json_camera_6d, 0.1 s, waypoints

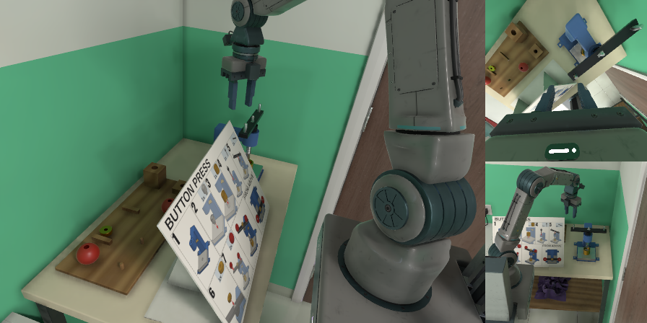R -5 -159 803, -10 84 53, 79 -26 56, 45. Base. Camera 594, 11 -84 -52
{"arm": {"position": [-0.005, -0.159, 0.803], "rotation": [-0.608, -0.475, 0.636, 0.788, -0.263, 0.557], "gripper": 0.045}, "base": [0.000, 0.000, 0.000]}

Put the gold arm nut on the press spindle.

{"arm": {"position": [-0.075, -0.123, 0.732], "rotation": [-0.928, -0.267, 0.259, 0.360, -0.466, 0.808], "gripper": 0.045}, "base": [0.000, 0.000, 0.001]}
